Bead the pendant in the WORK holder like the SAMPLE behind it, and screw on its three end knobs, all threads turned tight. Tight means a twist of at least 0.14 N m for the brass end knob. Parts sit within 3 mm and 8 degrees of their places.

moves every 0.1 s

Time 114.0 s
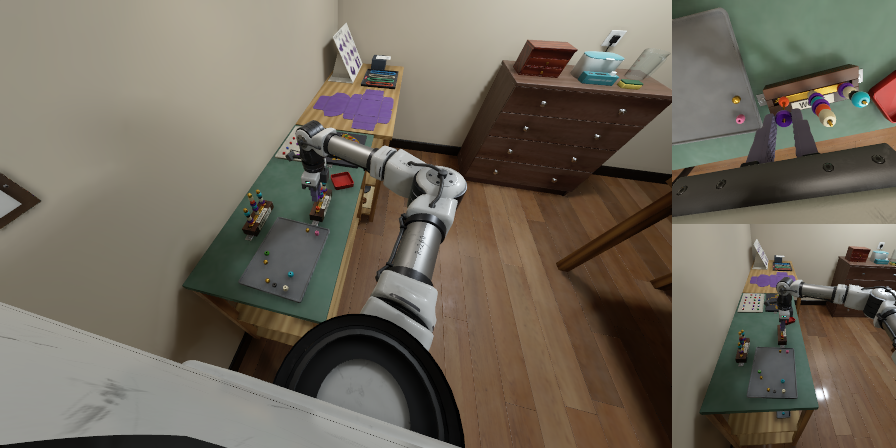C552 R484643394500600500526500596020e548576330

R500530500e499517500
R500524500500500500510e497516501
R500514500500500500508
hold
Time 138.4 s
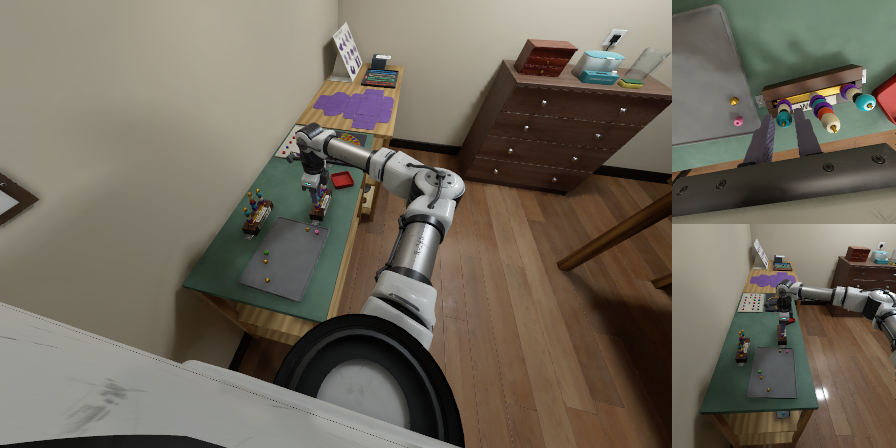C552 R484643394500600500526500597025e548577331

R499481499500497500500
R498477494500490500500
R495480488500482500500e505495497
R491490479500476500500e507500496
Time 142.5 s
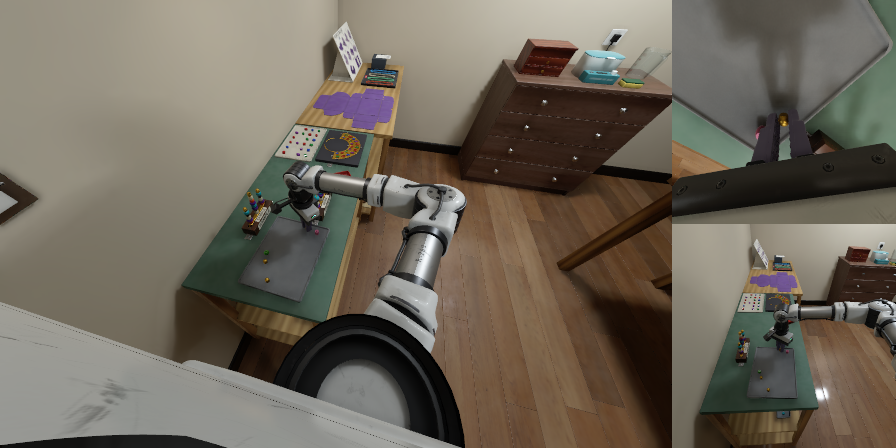C552 R476658369500600500437500578013e552584323

R504453511500486500500
R506449518499482500500
R508450524499481500500
R510455531500480500500
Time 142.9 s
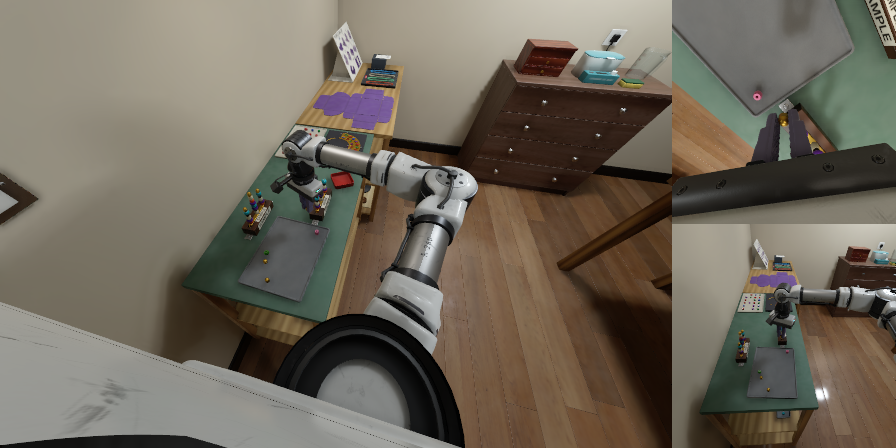C552 R478638381500600500421500562013e551573329

R512463536500480500500
R515478543500481500500
R516492548501481500500
R517500551501481500500
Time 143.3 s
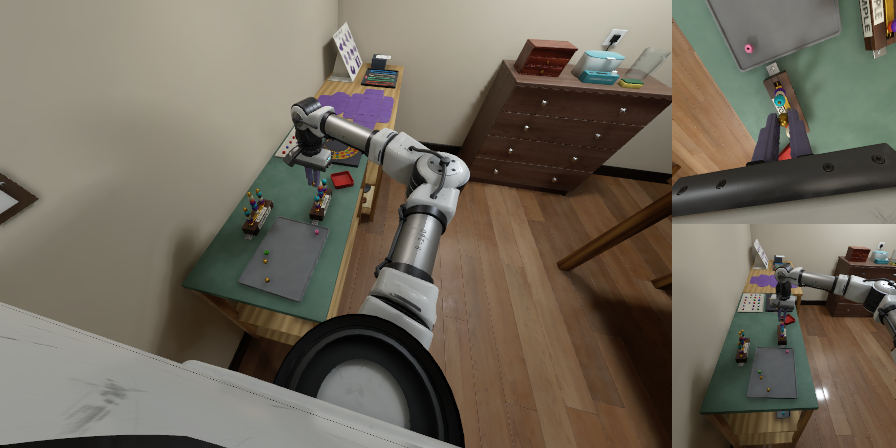C552 R484627398500600499407500538013e545569332

R517501551501482500500
R514501541501488499500
R510501529501494499500
R505501515
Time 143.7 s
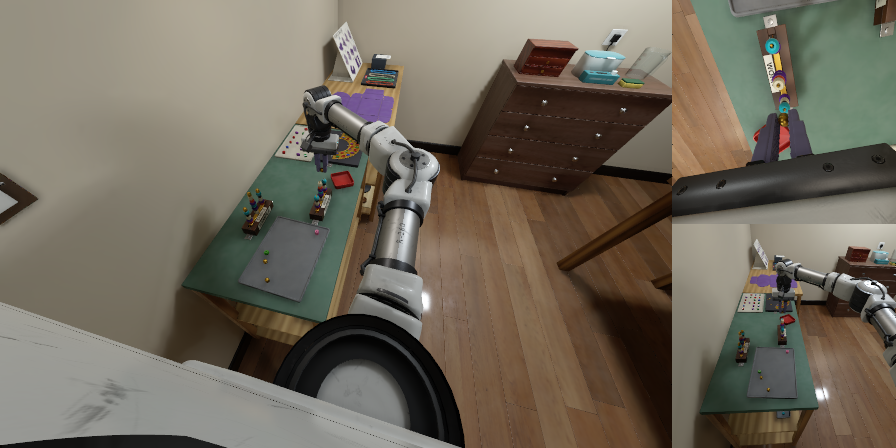C552 R489627413500600499402500521013e534570336

R502501506501499500500
hold
R500500500
R500501500
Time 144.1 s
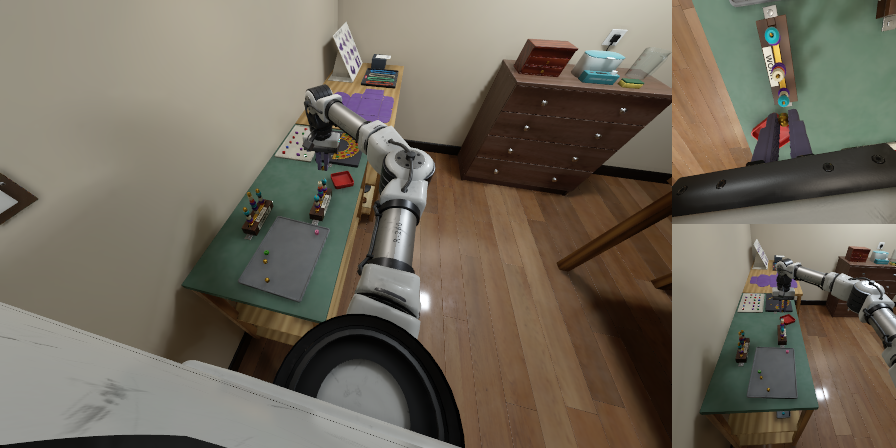C552 R490628416500600500402500519013e533570337

R500508500
R500516500
R500521500
R500521501
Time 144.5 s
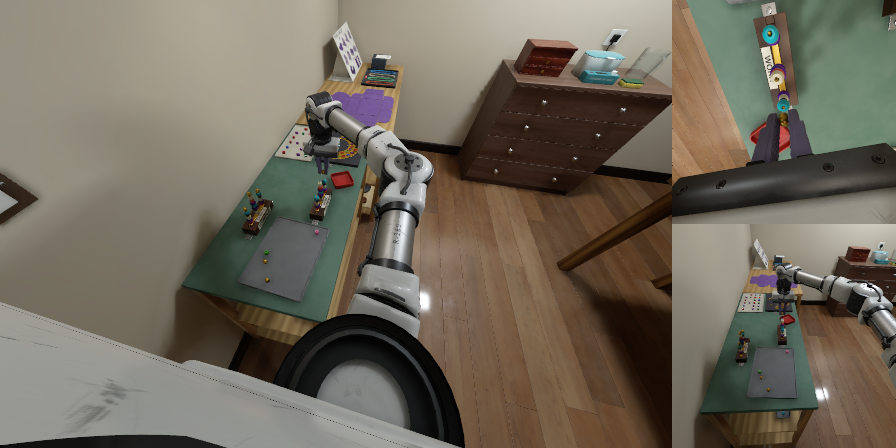C552 R490633416500600500402500519013e533573337

R500516501
R500510500
R500506500
R500506500
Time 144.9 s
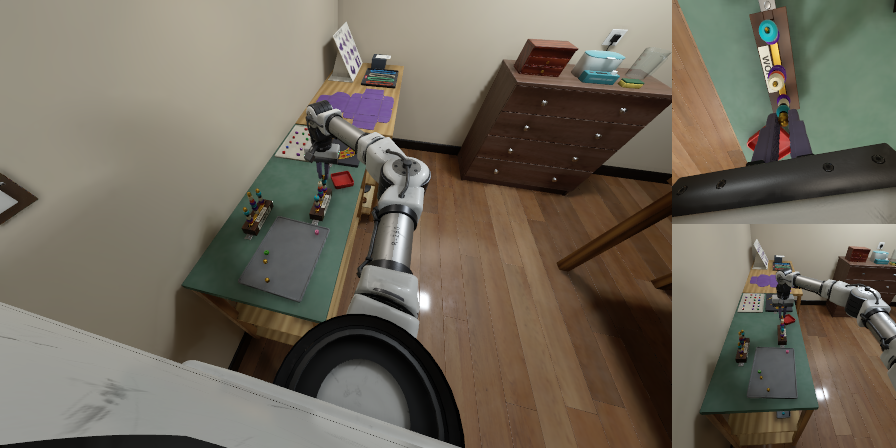C552 R490638416500600500402500519013e533575337

R500504500
hold
hold
R500501500500524500500
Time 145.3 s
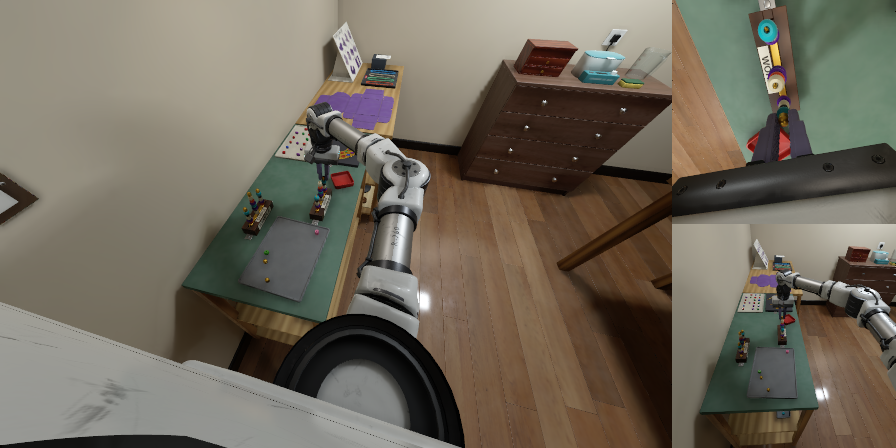C552 R490639416500600500402500519013e533576337

R500501500500548500500
R500501500500560500500
R500501500500561501500
R500501500500562501500
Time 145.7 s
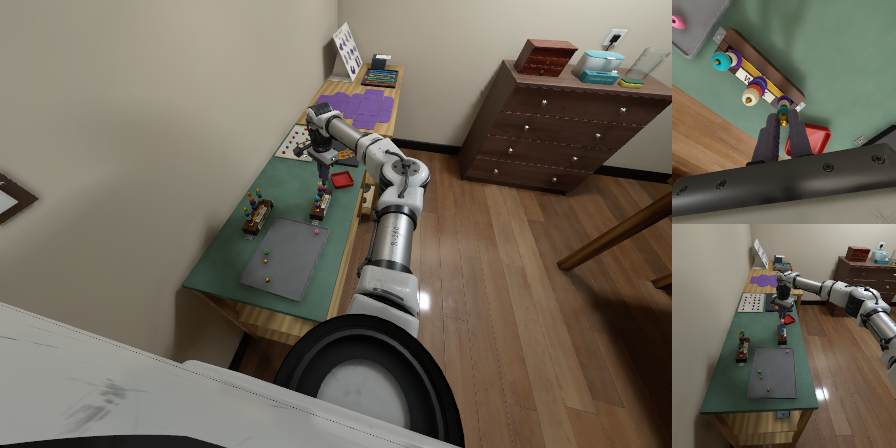C552 R490639416500600500442500581013e533575337

R500501500499561500500e499504501
R500501500499561500500
R500501500500561500500
R500501500500561500500
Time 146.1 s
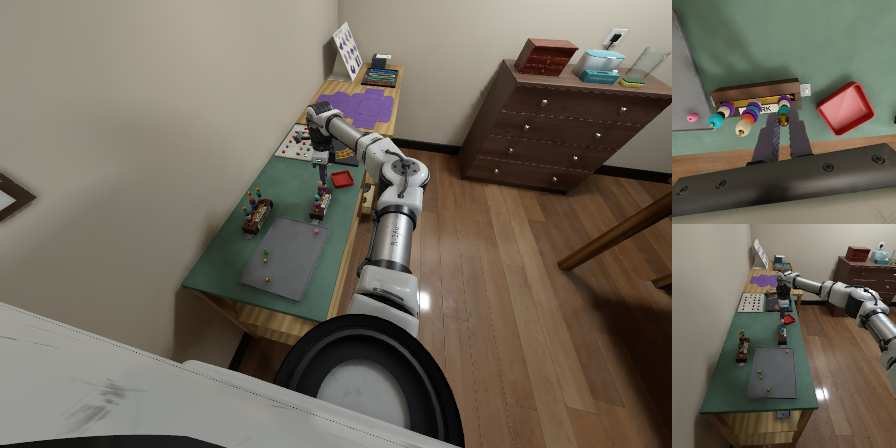C552 R490636412500600500526500597013e533573332

R500501500500561500500
R500501500500562500500
R500501500500562500500
R500501500500561500500
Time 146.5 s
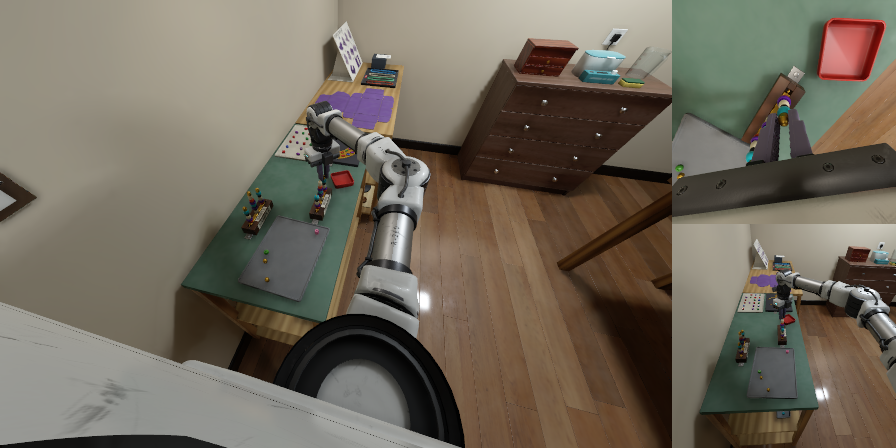C552 R490636412500600500591500542013e533573332

R500501501500561500500
R500501501500561500500
R500501500500561501500
R500501500500561501500e502502500
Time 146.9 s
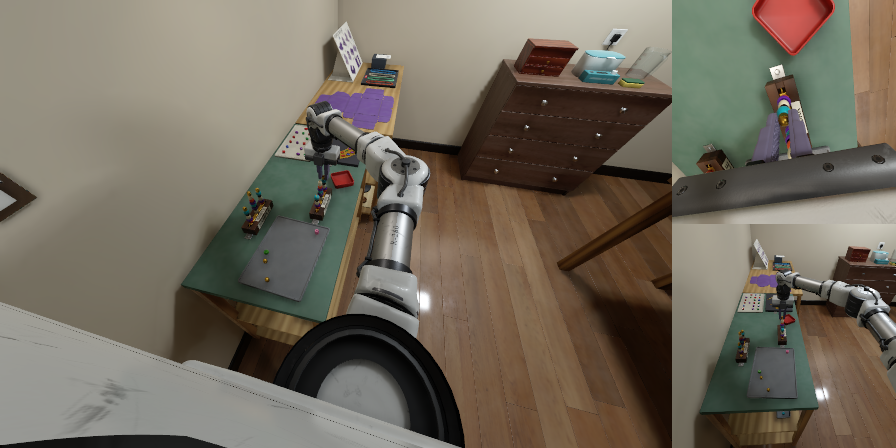C552 R490636412500600500591500458013e533572332

R500501500500562500500
R500501501500562500500
R500501501500561500500
R500501500500561500500
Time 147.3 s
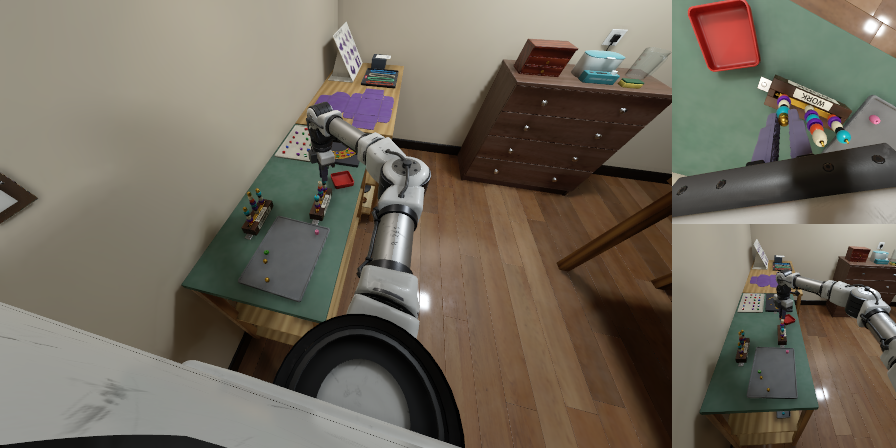C552 R490639416500600500527500404013e533575337

R500501500500561500500
R500501500500561501500
R500501500500557501510
R500501500499537500508
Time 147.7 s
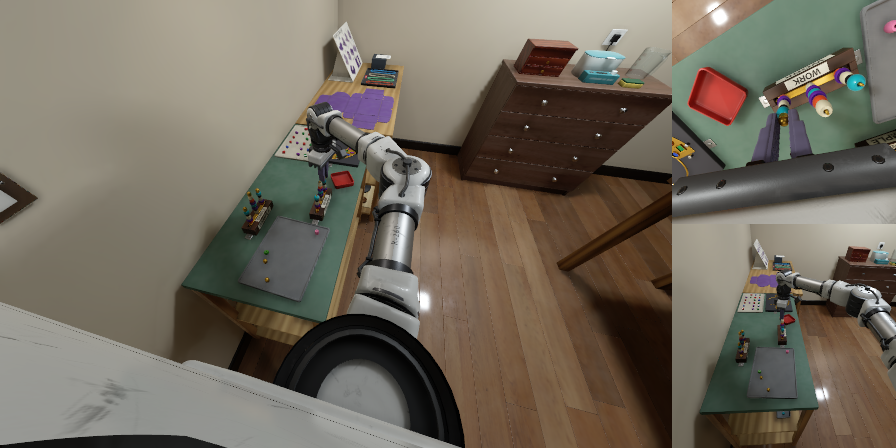C552 R490639416500600501454501411013e533574337

R500501500499515500500
R500500500500503500500
R500499500500496500500
R500499500500476500500
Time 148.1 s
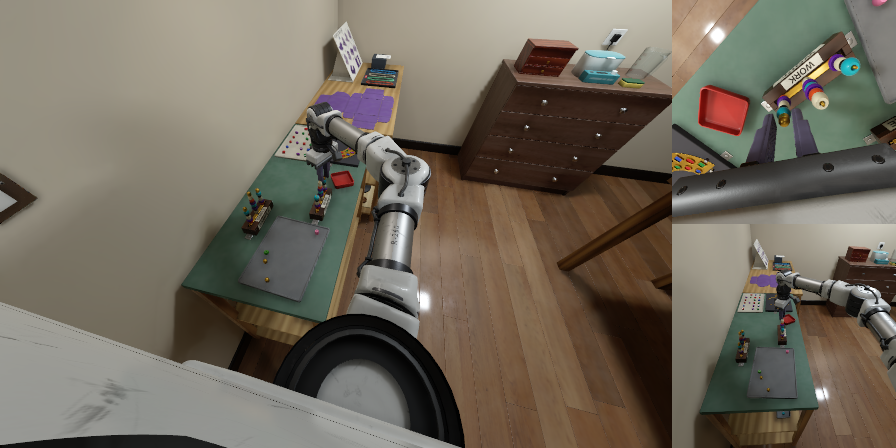C552 R490639416500600500436500423021e533574337

R499500500500453500500
R500500500500441500500
R500500500500439500500
R500500500500438500500
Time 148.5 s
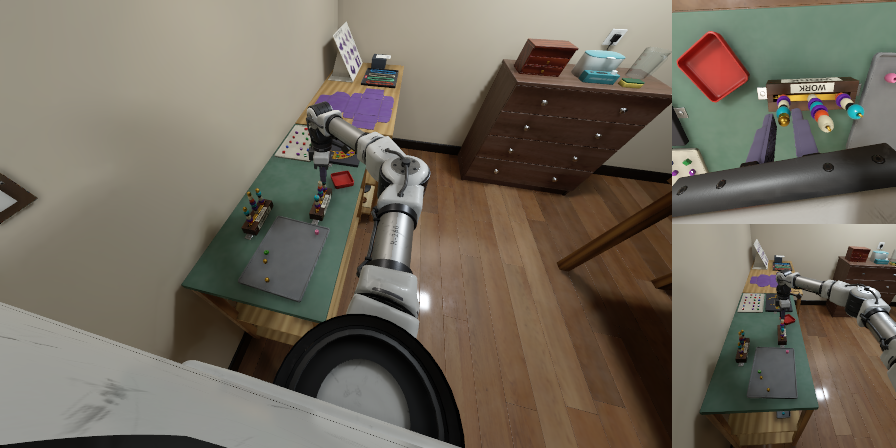C552 R490639416500600500494500400021e533574337

R500500500501438500500
R500500501501438500500
R500500500500438500500
R500500500500438500500
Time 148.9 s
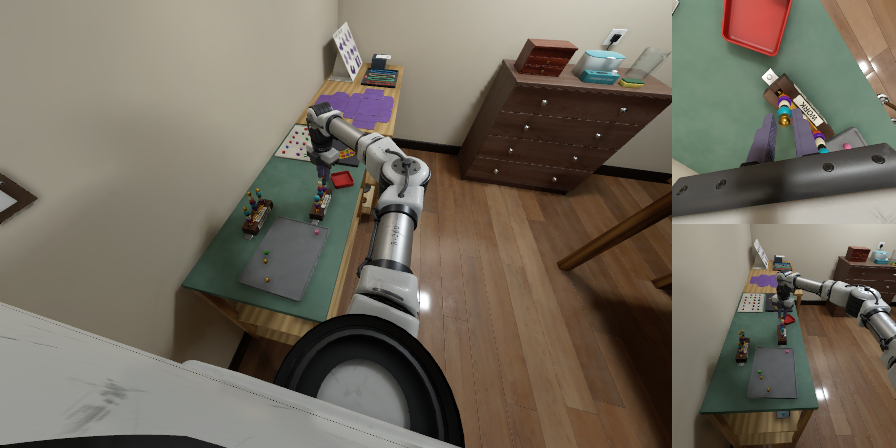C552 R490639416500600500581500441021e533575337

R500499500500439500500
R500499500500439500500
R500500500501438500500
R500500500501438500500
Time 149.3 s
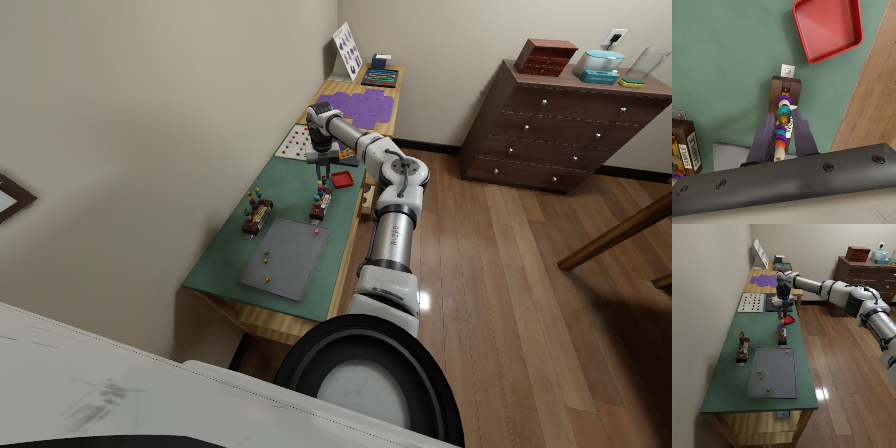C552 R490639416500600500597500524021e533575337

R500500500500438500500
R500499500500438500500
R500500500500439500500
R501500500501439500500
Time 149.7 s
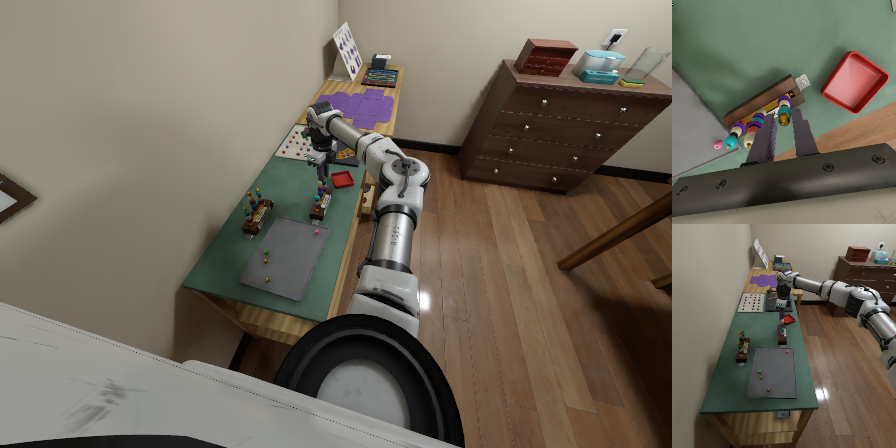C552 R490638416500600500553500585021e533575337

R500500500501438500500
R500500500500438500500
R500500500500438499500
R500500501500439500500
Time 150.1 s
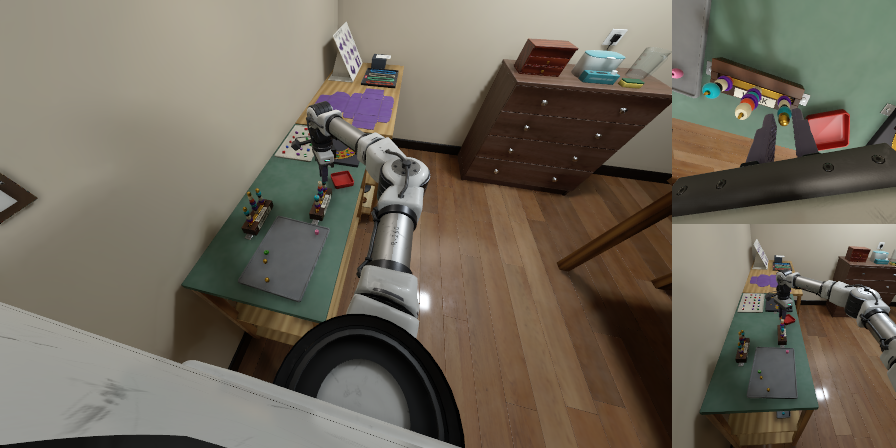C552 R490639416500600500459500591021e533575337

R500499500500439500500
R500499500500438500500
R500500500501438500500
R500500500500438500500
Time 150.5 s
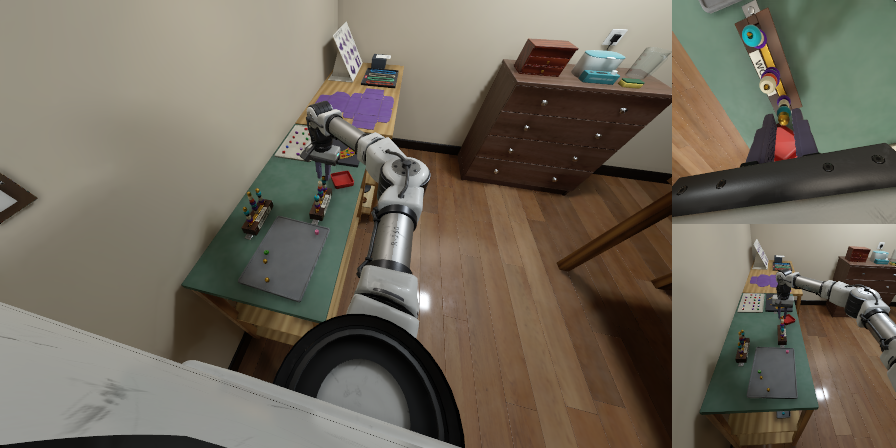C552 R490638416500600500404500527021e533575337

R500500500500442500489
R499500500500463500500
R500500500500485500500
hold
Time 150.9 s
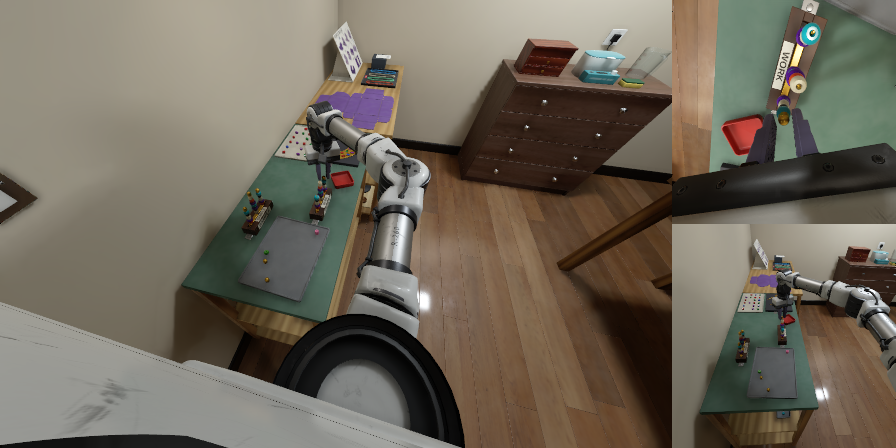C552 R490638416500600500404500472021e533575337

hold
hold
hold
R500500500500500500497
R500500500500500500497
R500500500500500500497
R500500500500500500497
R500500500500500500506
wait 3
R500500500500525500500
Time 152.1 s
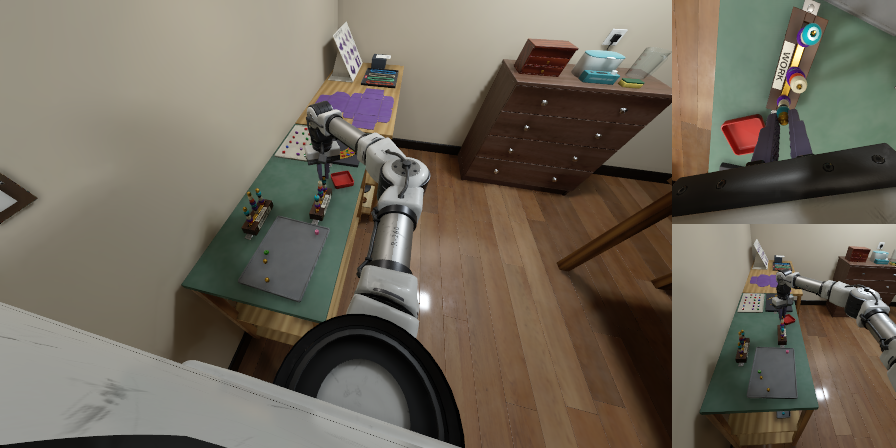C552 R490638416500600500403500474013e533575337

R500500500500549500500
R500500500500561500500
R500500500500561500500e500502501
R500500500500561500500
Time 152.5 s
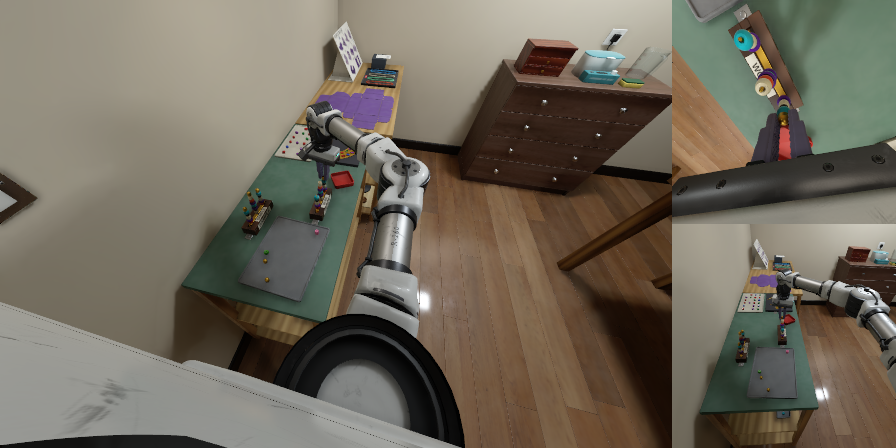C552 R490638416500600500411500546013e533575337

R500500500500562500500
R500500500500562500500
R500500500500562500500
R500500500500562501500
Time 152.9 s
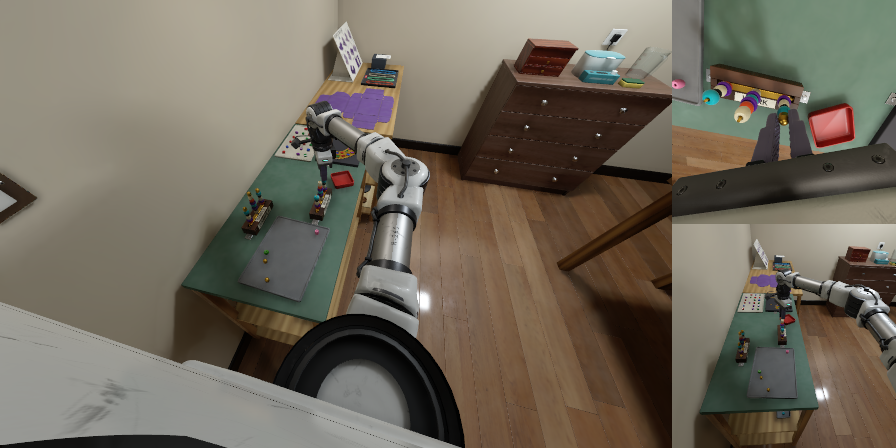C552 R490638416500600500490500599013e533575337

R500500500500562501500
R500500500500561500500
R500500500500561500500
R500500500500562500500
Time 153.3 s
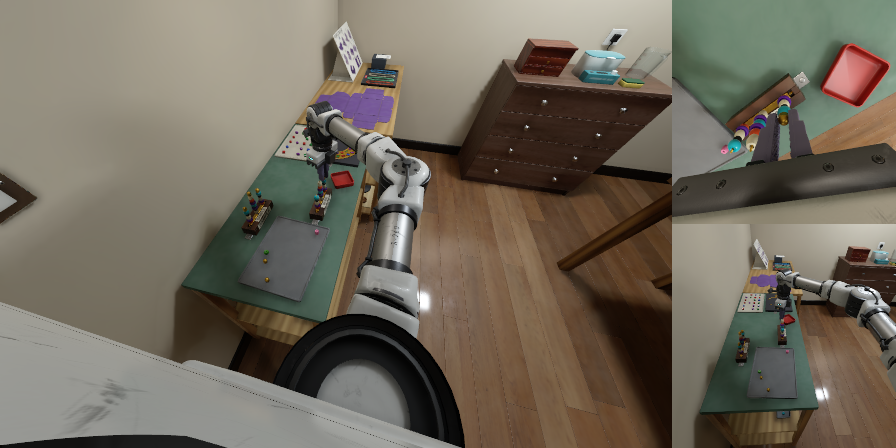C552 R490638416500600500570500572013e533575337

R500500500500562500500e500503501
R500500501500562500500
R500500501500562500500
R500500500500562501500
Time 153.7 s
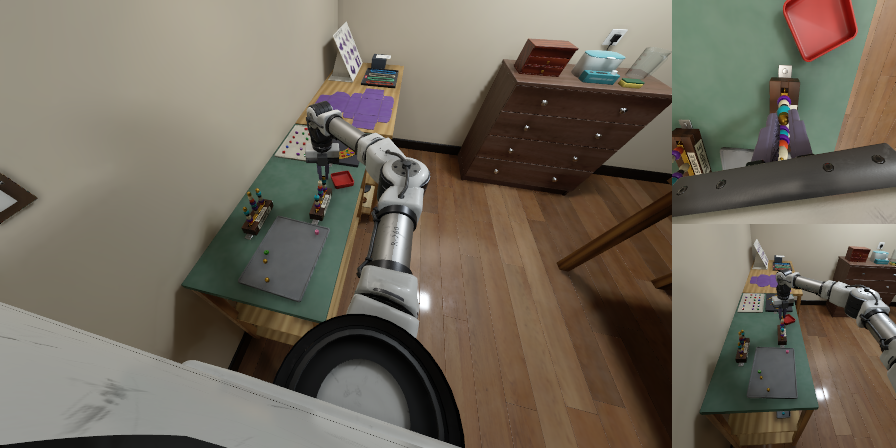C552 R490638416500600500600500492013e533575337

R500500500500561500500
R500500500500561500500
R500500500500562500500
R500500500500562501500
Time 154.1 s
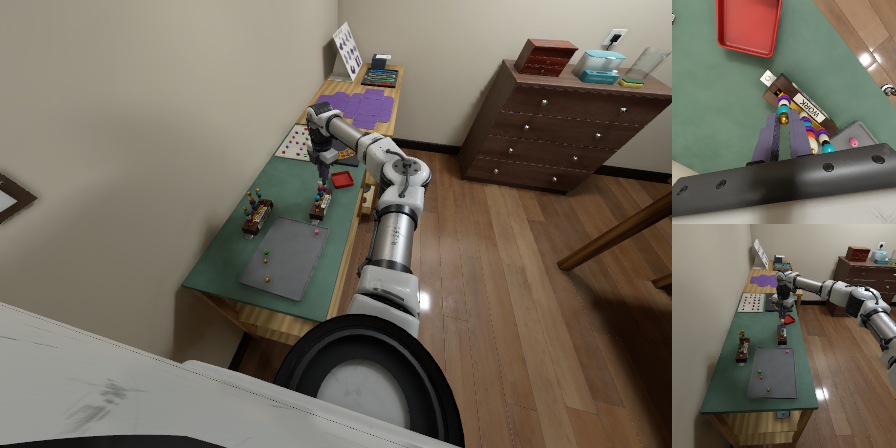C552 R490638416500600500558500418013e533575337

R500500500500562501500
R500500501499562500500
R500500501499562500500
R500500500500562500500
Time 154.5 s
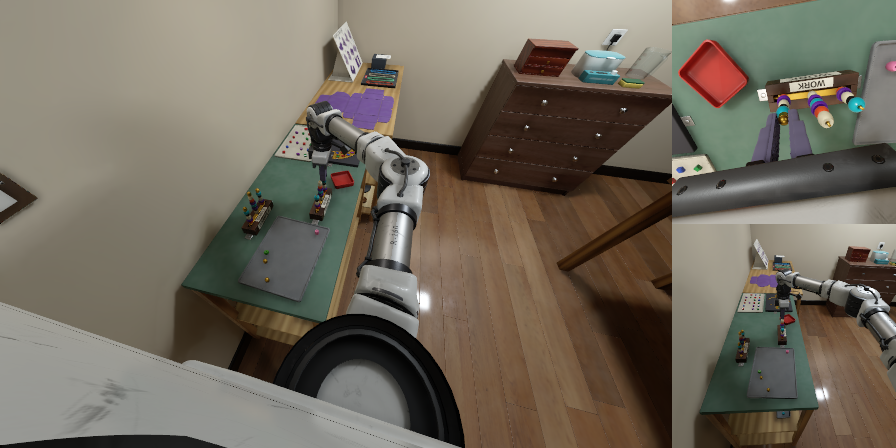C552 R490638416500600500474500404013e533574337

R500500500500557500510
R500500500500537500508
R500500500500515500500
hold
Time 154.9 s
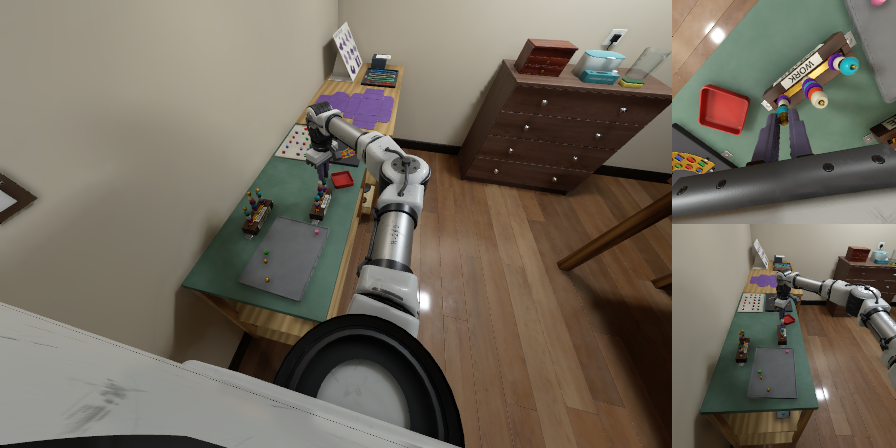C552 R490638416500600500435500424013e533574337

hold
hold
R500500500500496500500
R500500500500476500500
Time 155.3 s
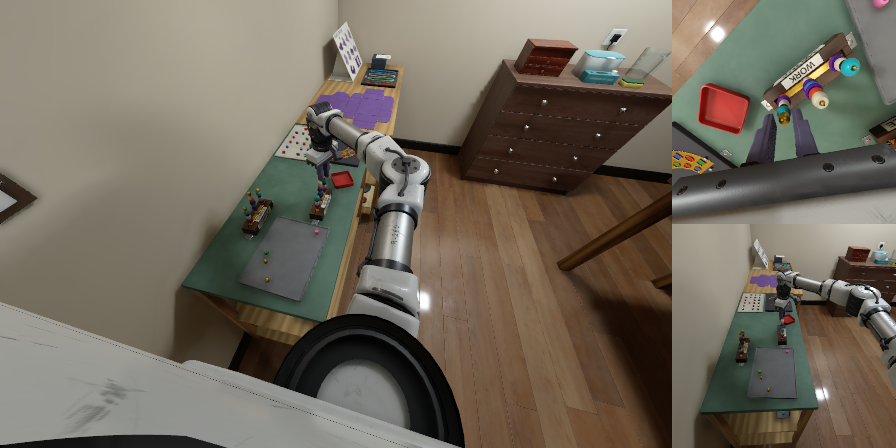C552 R490638416500600500439500421021e533574337

R500500500500453500500
R500500500500441500500
R500500500500439500500
R500500500500438500500
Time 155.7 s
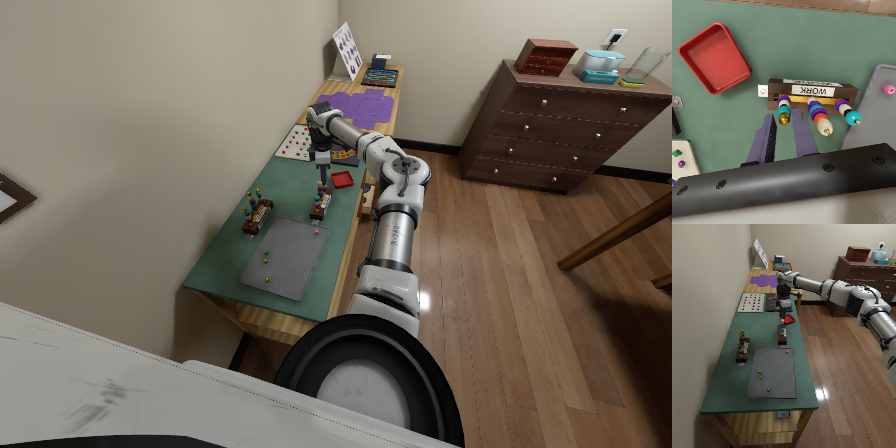C552 R490638416500600500516500401021e533574337

R499500500500438500500
R499500500501438500500
R500500500501439500500
R501500500500439500500
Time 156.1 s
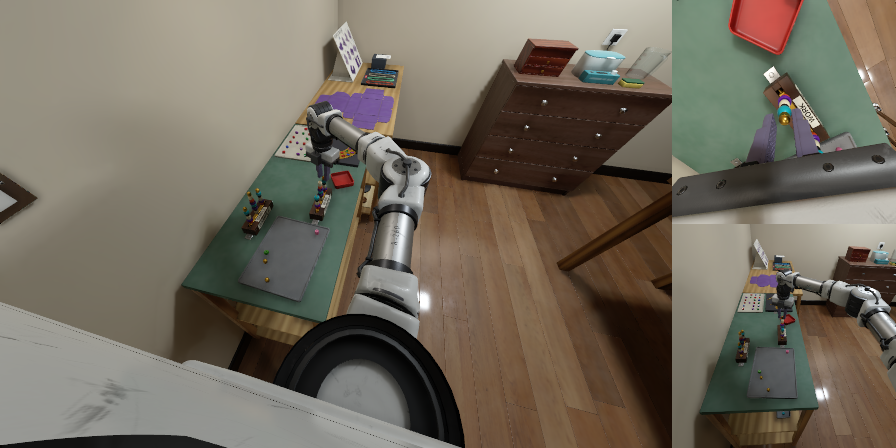C552 R490638416500600500586500449021e533574337

R500500500500438499500
R499500500500438500500
R500500500501438500500
R501500500501438500500
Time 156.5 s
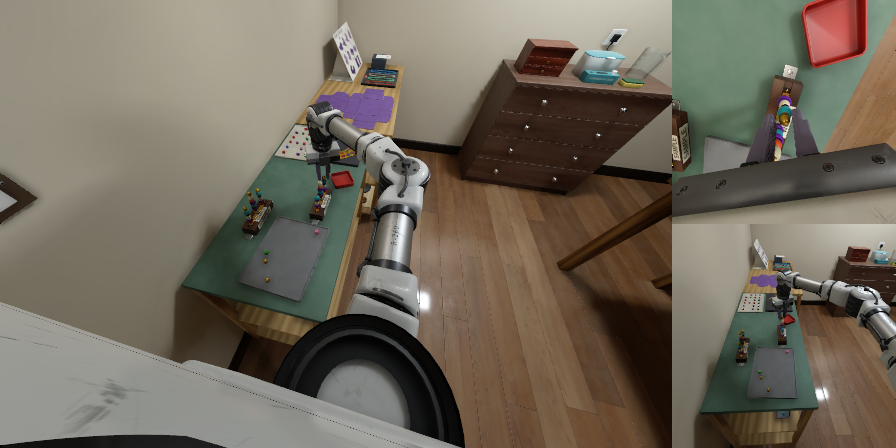C552 R490638416500600500594500534021e533575337

R500500500500438500500
R500500500500439500500
R500500500500439500500
R501500500500438500500
